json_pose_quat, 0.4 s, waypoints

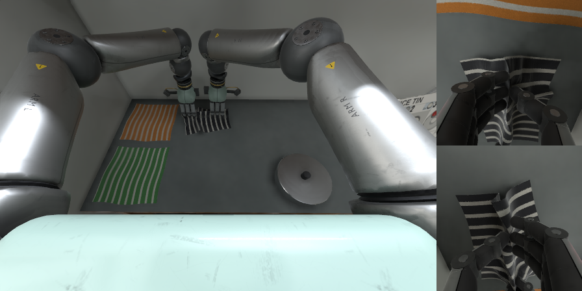R 642 3 858, -1 0 -100, -100 4 1, 0, tips 0 -9 144, 23 10 147, 0 8 145, -23 10 147. L 646 137 847, -1 0 -100, 100 -2 -1, 0, tips 0 9 145, 23 -10 147, 0 -8 145, -23 -10 147. Base. Head 0 58. Camera 125 1 1372, 53 0 -85, 0 -100 0
{"right": {"position": [0.642, 0.003, 0.858], "rotation": [0.003, 0.694, -0.720, -0.004], "gripper": 0.000, "thumb": [0.000, -0.009, 0.144], "index": [0.023, 0.010, 0.147], "middle": [0.000, 0.008, 0.145], "ring": [-0.023, 0.010, 0.147]}, "left": {"position": [0.646, 0.137, 0.847], "rotation": [0.004, -0.714, -0.700, 0.004], "gripper": 0.000, "thumb": [0.000, 0.009, 0.145], "index": [0.023, -0.010, 0.147], "middle": [0.000, -0.008, 0.145], "ring": [-0.023, -0.010, 0.147]}, "base": [0.000, 0.000, 0.000], "head": [0.000, 1.012]}

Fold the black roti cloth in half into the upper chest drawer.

{"right": {"thumb": [0.000, -0.005, 0.143], "index": [0.023, 0.010, 0.146], "middle": [0.000, 0.002, 0.143], "ring": [-0.023, 0.009, 0.147]}, "left": {"position": [0.646, 0.138, 0.854], "thumb": [0.000, 0.006, 0.144], "middle": [0.000, -0.002, 0.143]}, "head": [0.002, 1.012]}
